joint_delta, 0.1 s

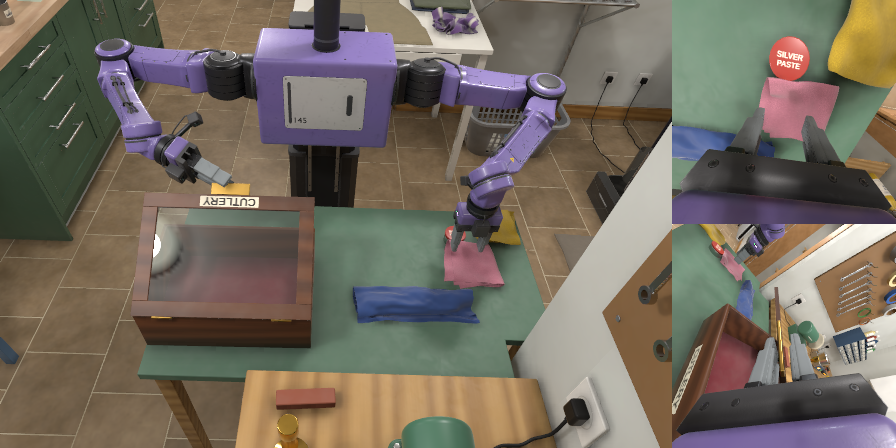R joints 93 108 85 139 -11 -39 46, 404 -201 263, 44 88 -19, 38 1 93, 20. L joints 98 88 76 125 -61 -103 70, 392 356 72, 0 0 -100, -1 100 0, 53. Torso joints 757. Base. Camera 1131 8 931, -68 2 -73, -1 100 4

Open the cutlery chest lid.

R469465602486415508686499 L500500500499500501499500 B500500500
